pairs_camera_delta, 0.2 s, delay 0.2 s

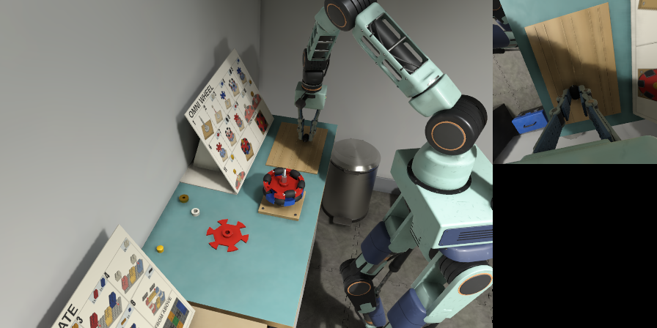R 204 -104 1603, -1 76 65, -97 -17 19, 21. Base. Camera 996, 0 -76 -65

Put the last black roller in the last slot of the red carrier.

position x=-37 y=+11 z=-63 rotation rx=+0.5 ry=-6.6 rz=-5.6 grip=-21
